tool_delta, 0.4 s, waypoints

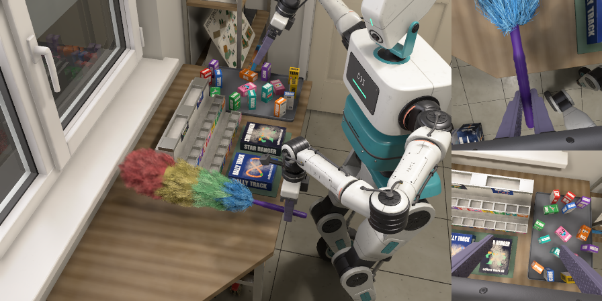R 120 930 1534, -38 92 10, 28 1 96, 128. L 180 1165 993, 0 100 0, 25 0 97, 16. Base. Camera 1255, 0 67 74, 100 1 0

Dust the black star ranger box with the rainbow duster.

R508576553496486558500 L504499418500501510484 B500500500
